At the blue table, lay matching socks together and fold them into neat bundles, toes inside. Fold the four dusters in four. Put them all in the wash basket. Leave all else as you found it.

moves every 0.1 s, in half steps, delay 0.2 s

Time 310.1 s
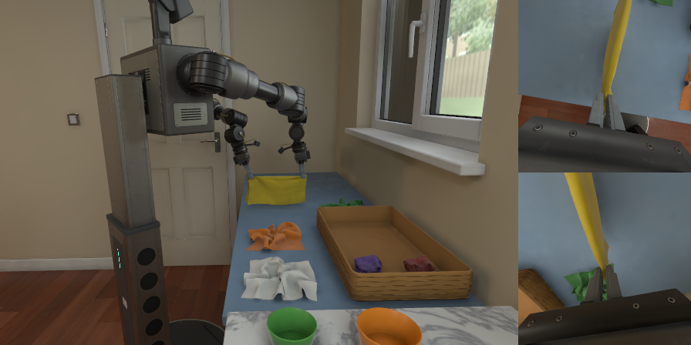C513 R555591608515599501501499600008e538502551 L494590609534594500499501400006e440510660

R500514450506500500500 L501514449503500497500
R500518450506500500500 L500516450504500499500
R500520453508500500500 L498518452506500500500e539512454
R501522455511500500500 L500522453506500500500e536514451
R500526453511500500500 L501524455507500499500e532520450
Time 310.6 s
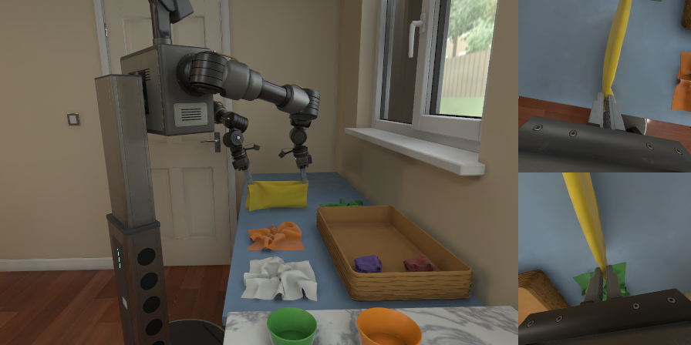C513 R555594597515599505502494600008e549506535 L494593597535594503499504400006e449514650

R501528455511500500500 L500528456507500499500e529524450
R499528459511500500500 L499530459507500499500
R499530462511500500500 L499532462507500499500
R499534462514500500500 L498534460507500499500
R501536463514500500500 L498534463507500499500
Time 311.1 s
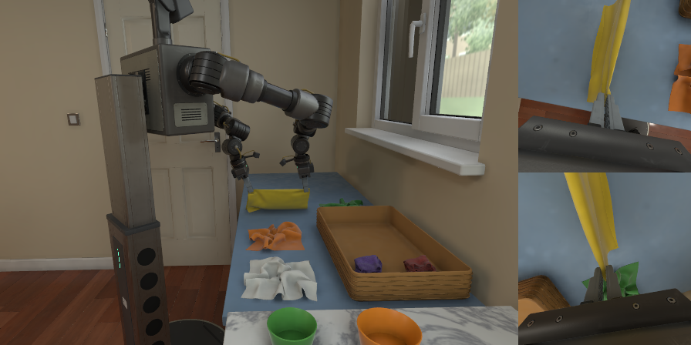C513 R555601586515598515502484599008e554512517 L494601586536593509499510400003e456520636

R502538465514500500500 L499536465507500499500
R501540466513500499500 L499538467507500499500
R499540467513500499500 L498540469507500499500
R501540469511500500500 L499540467506500500500
R501540469508500500500e497516456 L499540467504500499500
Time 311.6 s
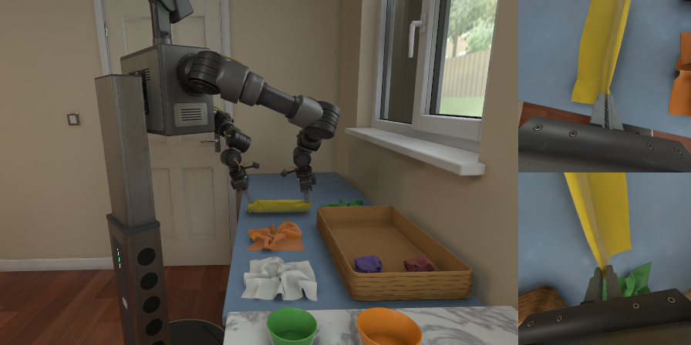C513 R555611576515595526502473596008e555519501 L494610577537592515499516401003e459528623

R501536472507500499500 L499536473504500499500
R499530476507500499500 L498532477503500500500e485534473
R500522483 L499522484e482532484
R500514489503500500500 L499514490e485524490
L499508496501500499500e492512494
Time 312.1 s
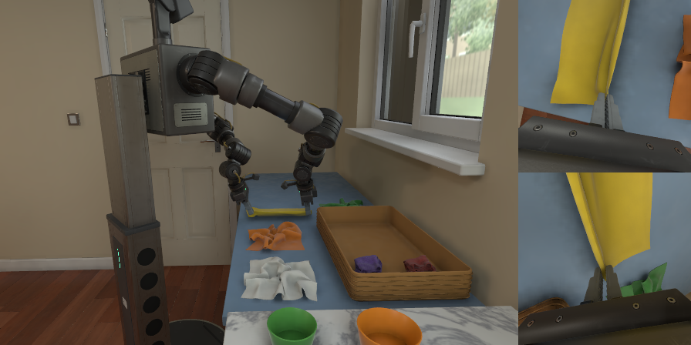C513 R555620569515593533502466594008e554523492 L494620569537591518499520402003e457535615

Le494506497
R500500500
R500502500
R500500500500500500537 L500502500499500501540
R500500497 L499500496499500501540
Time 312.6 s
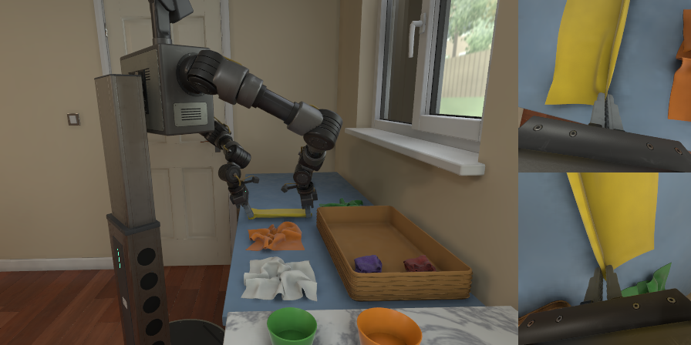C513 R555621568515593534502466594008e553523491 L494621568538591519499521402003e456537614

R502498493 L499500493500500500540
R500498489 L499498487500500500535
R499496487 L500496486
R498496483 L500496486
R499496484 L500498486
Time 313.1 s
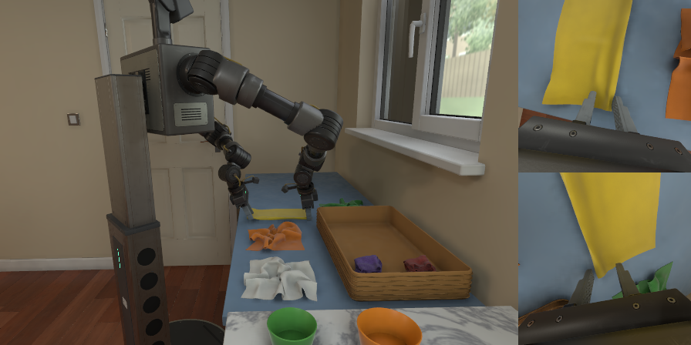C513 R555621566515593534502466594045e554523489 L494621566537591519499520402045e456537612

R500498489 L500498489
R500498492 L500498492
L499498496
hold
hold
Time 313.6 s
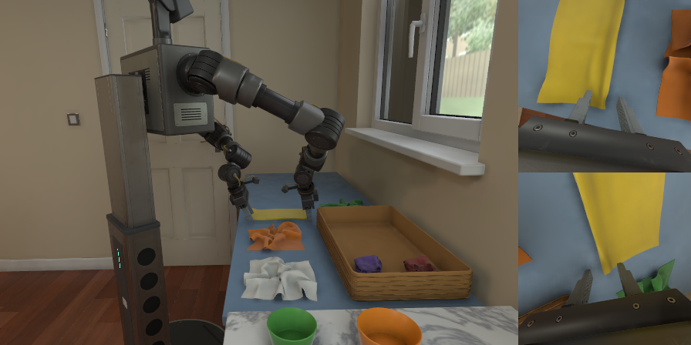C513 R555620563515593534502466594045e554522487 L494620564537591519499521402045e456538610

L500500500
R499498501500500500503 L500498500500500500503
R499486501 L500484506
R496468504 L501468513
R486454508 L507456521
R474450511501504501500 L514452529500504500500e522462526
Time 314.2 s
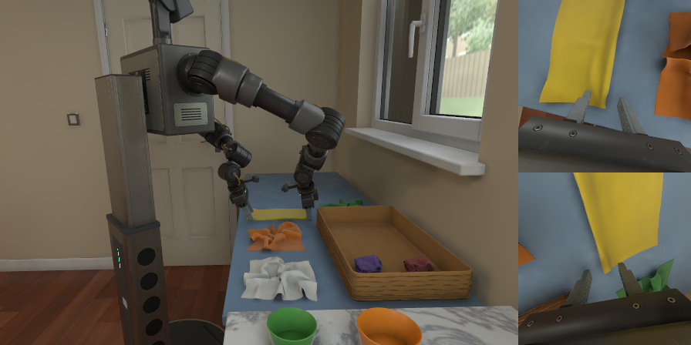C513 R554617563515593534502465594048e555520486 L494617565537591519499520402048e456537611

R474464508500514506500 L516464529500516503500e520456536
R483482505498526510500 L517482520500528506500e509464544
R484494504498532513500 L517492515500534508500
R482496504501532513500 L518494516498534507500
R482496504501532513500 L519498517498534507500
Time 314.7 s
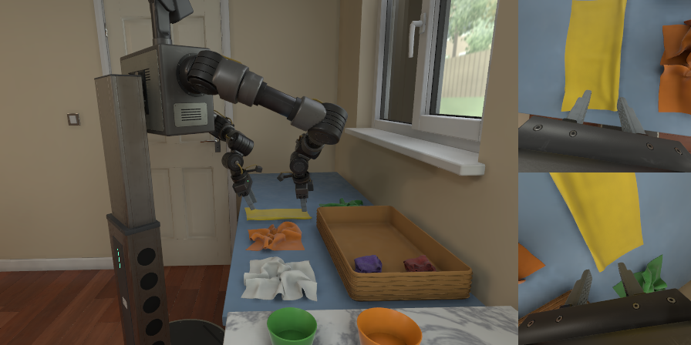C513 R549610565515594531519466592048e556518488 L498609570537592512482520404048e460529620

R480496502501534513500 L521498519500536506500
R479498504498534513500 L524498519500536506500
R476500504498532513500 L522498520497534506500
R476500507500532511500 L524498519497534506500
R474500505501532513500e497506517 L522500520497536506500e504470524
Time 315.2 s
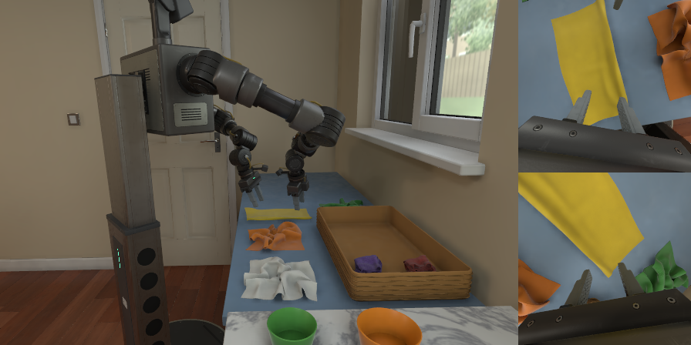C513 R543609566513595527552470580048e554521491 L504609576533594499449517416048e459522630

R474498505501534513500 L522500520500536506500
R476498504500534514500 L524498522500536506500
R476500504498532513500 L522498520498534507500
R477498505500532511500 L522498520498534507500
R474498505501532513500 L521500522498534507500
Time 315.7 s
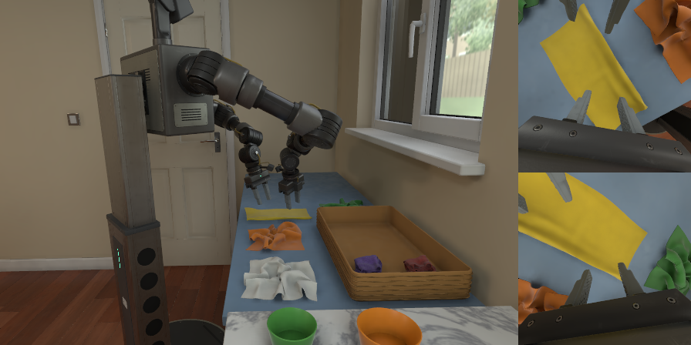C513 R538609567510596525574477563048e553523495 L510608580526596490426513434048e460515634

R474500505501534513500 L522498520500534506500
R474500505500534514500 L522500520500534506500
R474500505498532513500 L522500520498536507500
R474498505500532511500 L522500523498534507500
R474498505500532511500 L521498522500534506500
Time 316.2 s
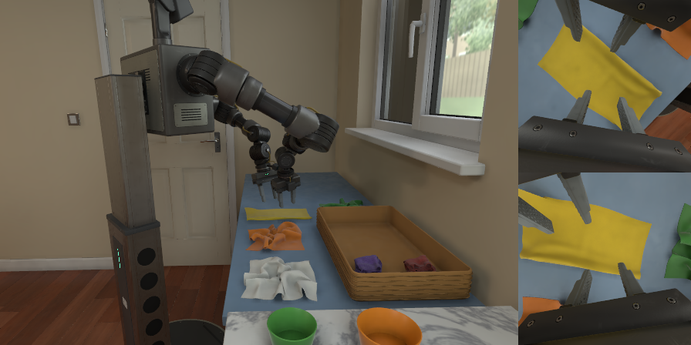C513 R531609569505597522592486537048e551526498 L516609586516597482409508460048e463511632

R474498505501532513500 L521498522500534506500
R474498505501532513500 L521498522500534506500
R477500502500530511500 L518500519500530506500
R482500504500526508500 L515500516500526506500
R487500504501518507500 L510498513500518503500
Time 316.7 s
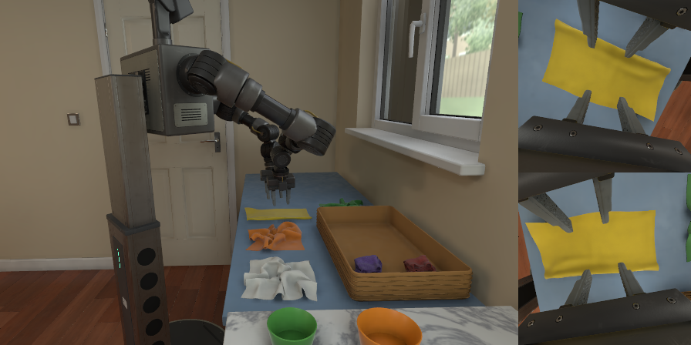C513 R524608570501598522600497507048e549529500 L521608592503598478400502492048e468507624

R491500503500510506500 L508498509500512500500
L504498504500506500500
hold
hold
hold
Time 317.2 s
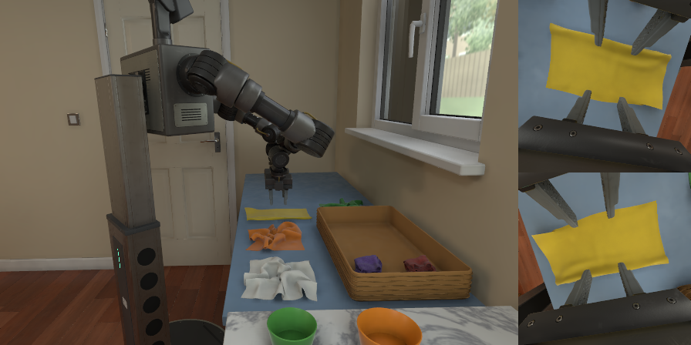C513 R523608570500598522600500500048e549530501 L523608593501598478400501500048e470507619

hold
R499510499 L499510499500498500500
R499520499500496500500 L497522497500496500500
R500534497500494500500 L496534496500494500500
R504540499500492500500e492512494 L496542496500492500500
R503544497500494500500e492512494 L497544497500494500500
R501542499501496499500 L497544497500496500500
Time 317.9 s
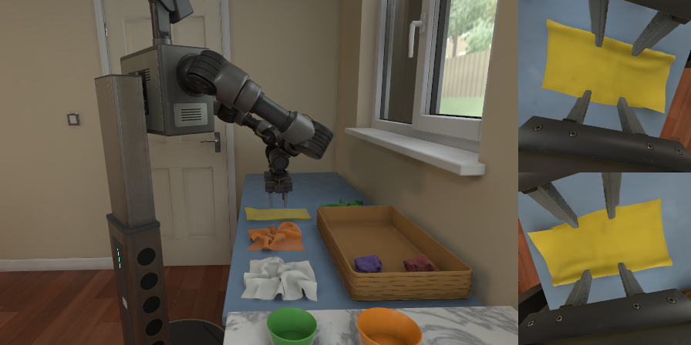C513 R523614570499598522600500503048e547533500 L522613593501598478400500496048e470512616

R499536499 L499536499
R500524500 L499526501
R500510500 L500512500
R500504500
hold
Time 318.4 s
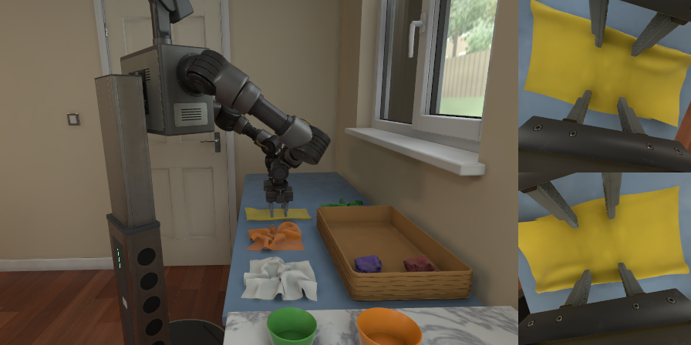C513 R523623570499598522600500506048e545536499 L522623592502597478400500494048e469518609

hold
hold
R500502500 L500502500
R500504500 L500504500
R500504500 L500506500
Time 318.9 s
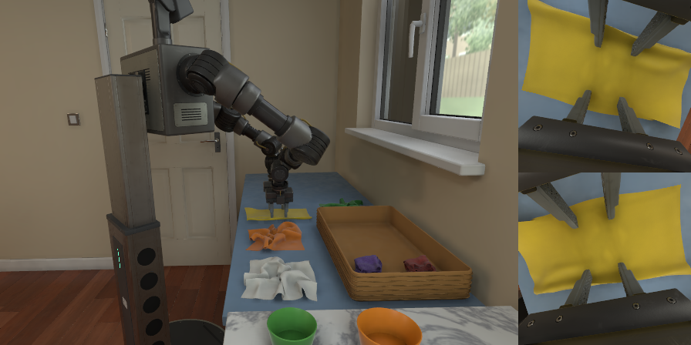C513 R523623570499598522600500506048e545536499 L522623592502598478400500494048e469519609

R499506499 L500506500
L500506500
hold
R501506499
hold
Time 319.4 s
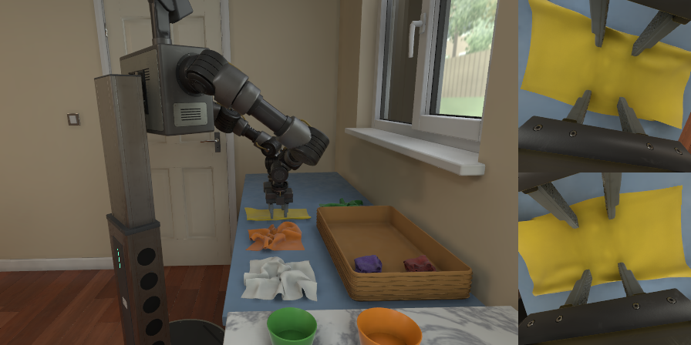C513 R523623570499597522600500506048e544536499 L522623592502598478400500494048e468519608

hold
R501506499499500501490 L500506500500500500490
R501506499499500501490 L500506500500500500490
R500506500500500500490 L500506500500500500490
L500506500500500500493
R500504500500500500497
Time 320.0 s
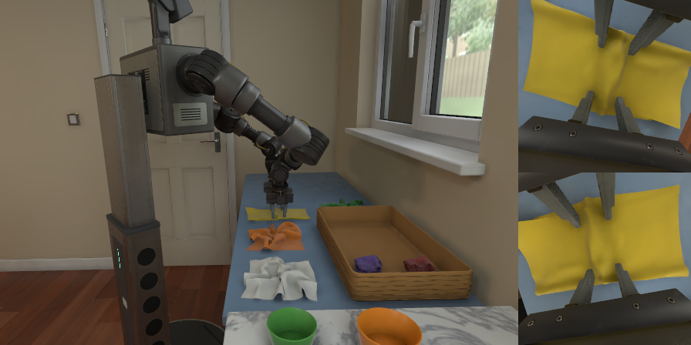C513 R523623570499597522600500506033e545536499 L522623592502598478400500494038e469519607

hold
R501506499
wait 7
R500506500497500500490 L500506500500500500490
R500506500497500500490 L500506500500500500490
R501506499500500500490 L500506500500500500490
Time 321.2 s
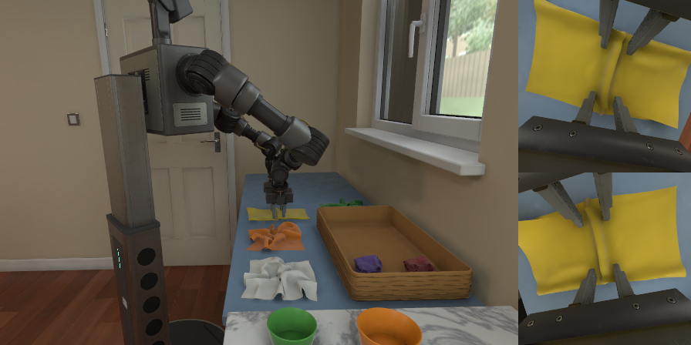C513 R523623570499597522600500506030e544536499 L522623592502598478400500494032e469520607

R501506499500500500495 L499506501500500500493
hold
hold
hold
hold
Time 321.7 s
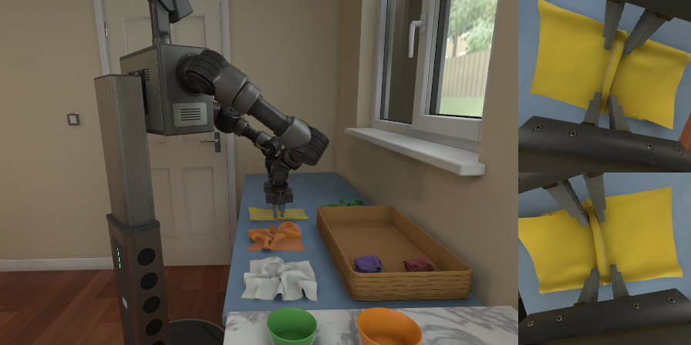C513 R523623570499598522600500506016e544536499 L522623592502598478400500494016e469519607

hold
hold
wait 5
R501508499500500500492 L500506500500500500492
R501508499500500500492 L500506500500500500492
R501506499500500500492 L499506501500500500492
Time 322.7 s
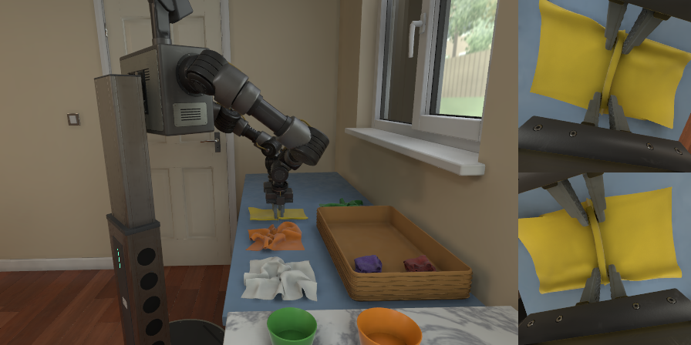C513 R523623570499598522600500506016e544536499 L522623592502598478400500494016e469519607

R501506499499500501493 L499506501500500500493
L500506500500500500495
L500506500500500500495
hold
hold
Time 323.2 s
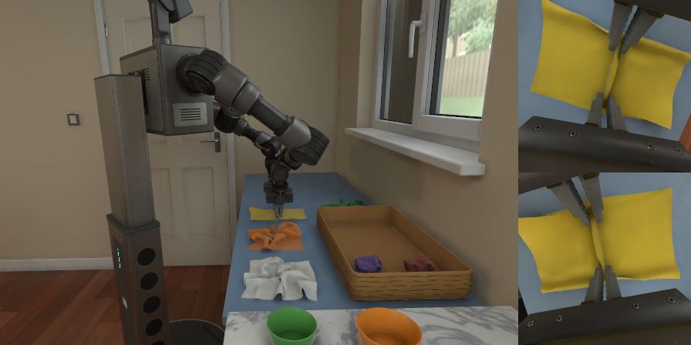C513 R523623570498598522600500506006e545536499 L522623592502598478400501494008e469519608

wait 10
L499508501
hold
L499506501
R501508499
hold
hold
R501506499
hold
hold
hold
hold
hold
hold
hold
hold
R501508499
hold
R501506499
hold
hold
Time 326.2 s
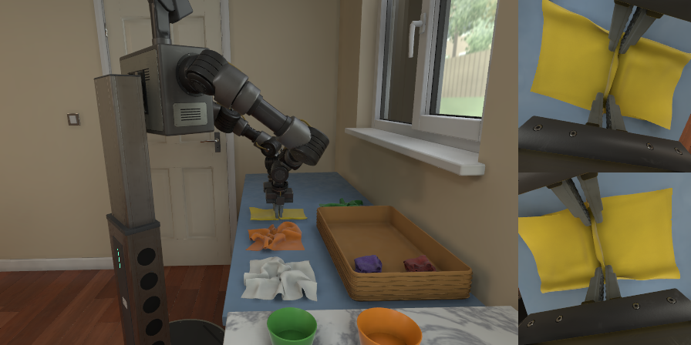C513 R523623570498598522600500506006e544536499 L522623592502598478400501494008e468519608

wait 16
R501508499
hold
R501506499
hold
hold
hold
L500508500
hold
hold
hold
hold
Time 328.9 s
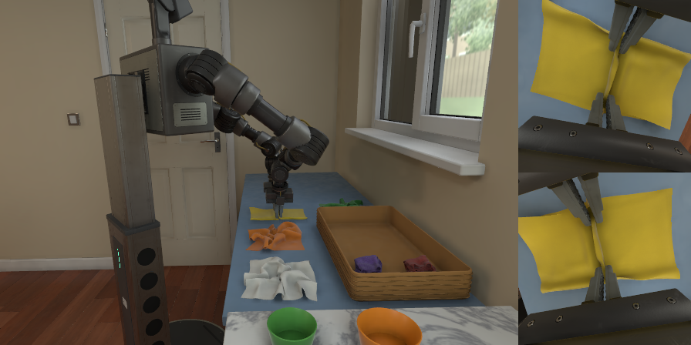C513 R523623570498598522600500506006e544536499 L522623592502598478400501494008e469520607

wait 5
R501494499 L499496501
R501482499 L499482501
R501464499500500500495 L499464501
R500450497 L499450501
R499442499 L497440500500500503500
R499438499499500499500 L499438501
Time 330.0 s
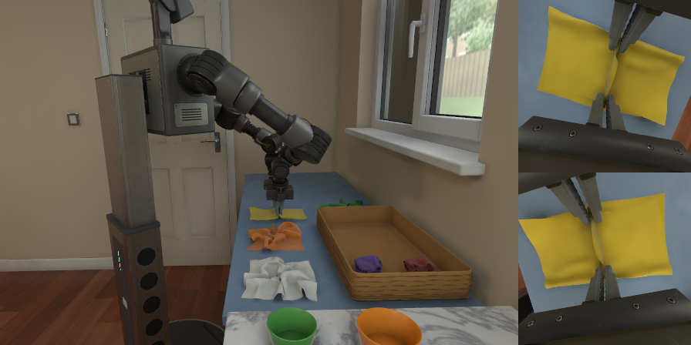C513 R523615570498598522600500506003e547534499 L522615592502598478400501494007e469514616

R501438501499498499500 L497438503500498503500
R503438503500496500500e527454516 L498436504500496500500
R503438503500496500500e534436521 L498436504500496500500
R503436503500494500500e535422525 L498436504500494500500
R504438504499492501500e531418526 L497436506500492500500
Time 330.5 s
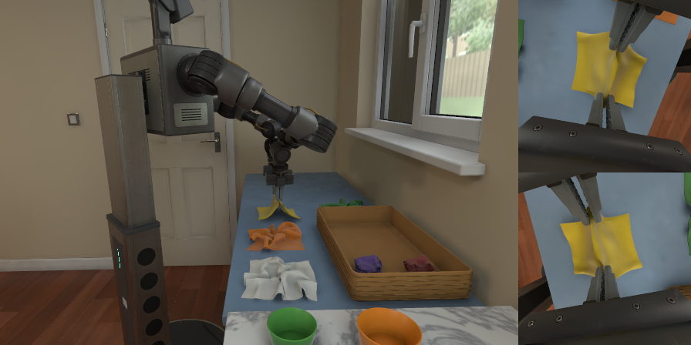C513 R524600570499597522600499508003e553523502 L522601593502598478400500491007e469502626

R508438506499488501500e525424523 L497438506500488500500
R511438509499482501500e522426517 L498440507499484501500
R513442510499480501500e518434513 L500442508499480501500
R513448510500482500500 L498448507500482500500
R511456506500484500500 L498456504501484501500
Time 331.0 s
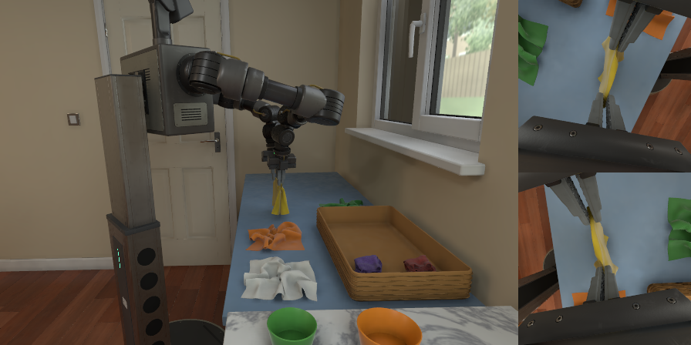C513 R526584572496598522598500520003e559503507 L521584594505598478402500479007e467493634

R507466504500488500500e506470503 L500468503501488501500
R506478503499492499500e504474507 L500478503500492500500
Re503482506
R501498501500498500500
L500500500
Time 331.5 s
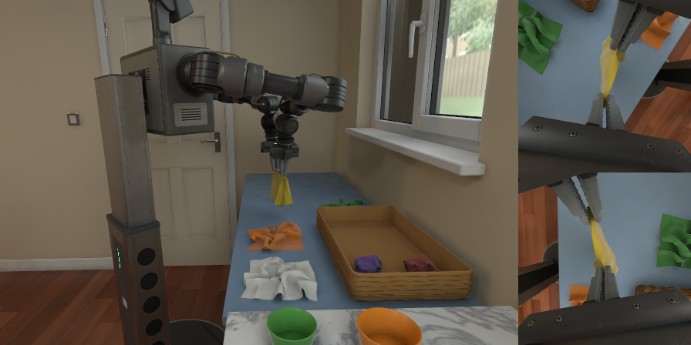C513 R528577573494598521596499529003e561496508 L521577595507598479405500470007e466488637

hold
hold
hold
hold
hold
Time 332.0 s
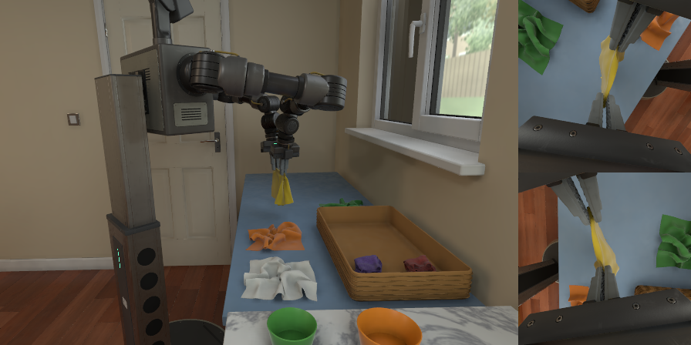C513 R528577573494598521595500530003e561496507 L521577595507598479405500470007e466488637

L499500501
R499498499 L499500501497500500500
R500496500497500500500 L500500500493500498500
R499492501493500498500 L500502500487500495500
R498488504492500497500e496478531 L499506501480500494500
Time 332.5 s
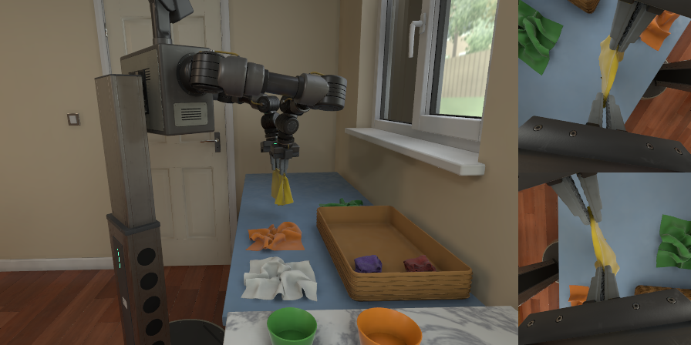C513 R528576573494598521595500530003e561495508 L521577595507597477405500470007e465489638

R497486506490500496500e496468537 L497508503476500492500
R497484506489500497500e495466538 L499506501473500492500
R498482504489500497500e494468537 L500506500472500491500
R500482503489500497500e494464534 L500506497472500491500
R500484503489500497500e491466537 L502506496472500491500
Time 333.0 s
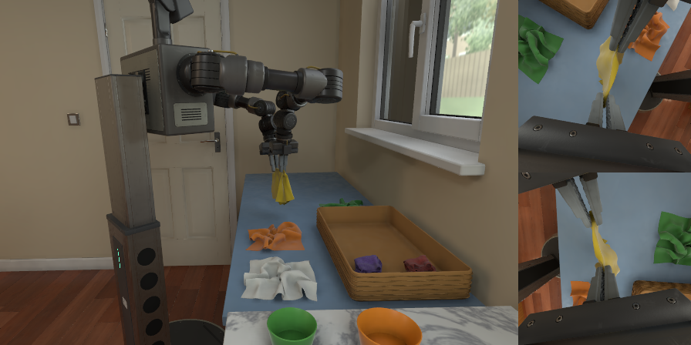C513 R528572575497599511596500529003e560488516 L521578595514588455405499470007e458496647

R498484504489498497500e489466538 L502506496472498491500
R497486506489498497500e488468537 L502506496471498489500
R498486504489500497500e491468534 L500506494469500491500
R498484504490500496500e487470532 L502504493469500491500
R497484503490500496500e485468534 L503506492471500489500
